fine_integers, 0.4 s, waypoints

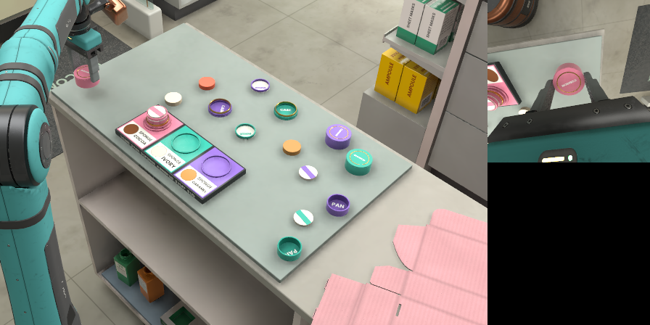R 550 447 83, 0 0 -100, 0 100 0, 57. Base. Camera -144 -603 1014, 55 44 -72, 64 -77 2
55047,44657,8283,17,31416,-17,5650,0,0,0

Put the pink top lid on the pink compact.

57002,27809,11273,33,31405,-21,5115,-24,-10,1
